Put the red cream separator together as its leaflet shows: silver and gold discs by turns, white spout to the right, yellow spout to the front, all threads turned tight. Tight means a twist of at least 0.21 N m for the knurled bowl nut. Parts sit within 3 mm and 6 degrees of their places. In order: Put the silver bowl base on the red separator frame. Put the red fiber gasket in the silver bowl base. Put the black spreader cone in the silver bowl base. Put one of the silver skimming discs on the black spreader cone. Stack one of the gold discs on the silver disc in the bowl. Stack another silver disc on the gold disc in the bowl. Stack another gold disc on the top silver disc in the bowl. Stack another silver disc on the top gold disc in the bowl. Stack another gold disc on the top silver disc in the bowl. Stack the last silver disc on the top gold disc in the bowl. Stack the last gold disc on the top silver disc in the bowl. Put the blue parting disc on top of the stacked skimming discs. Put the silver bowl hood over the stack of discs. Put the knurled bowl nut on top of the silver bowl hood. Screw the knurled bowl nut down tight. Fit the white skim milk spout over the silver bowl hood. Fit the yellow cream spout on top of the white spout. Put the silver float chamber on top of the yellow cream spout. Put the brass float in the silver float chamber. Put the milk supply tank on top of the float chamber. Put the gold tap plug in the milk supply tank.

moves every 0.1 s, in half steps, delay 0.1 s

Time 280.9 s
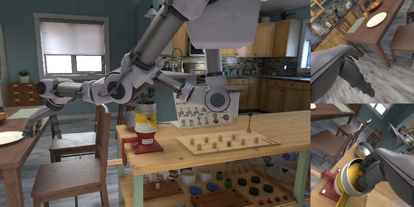C510 R485549514500600500471500596027t515526625i522568626m505567625r489540566l473537559e558533456 L388571457500600500597500477096t515512623i526395624m505394625r484394622l460398603e476512401

R499444506t500499500i500501500m500501500
R490442535t500495500i500504500m500505500
R485464570t500493500i501506500m500507500
R481490603500500500500
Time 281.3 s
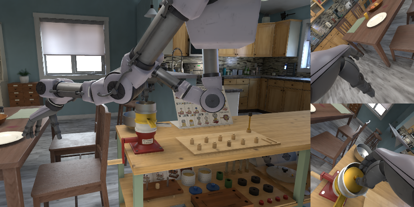C510 R484541516500600500471500596029t515525625i522569626m505568625r489540566l473537559e553534462 L388571457500600500597500477096t515512623i526395624m505394625r484394622l460398603e476512401

R478510616
R477526622
R477536618
R476542616
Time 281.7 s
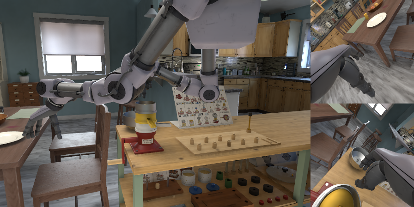C510 R480542539501600500471500596040t515520625i523574626m505574625r489540566l473537559e561527504 L388571457500600500597500477096t515512623i526395624m505394625r484394622l460398603e476512401

R476548614
R476554614
R478558610
R478564610
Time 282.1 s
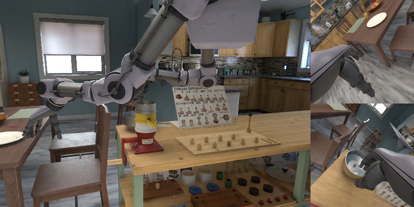C510 R475551563501600499471501596040t515519625i523574626m505574625r489540566l473537559e563514524 L388571457500600500597500477096t515512623i526395624m505394625r484394622l460398603e476512401

R477566606
R478572601
R479574593
R484566568
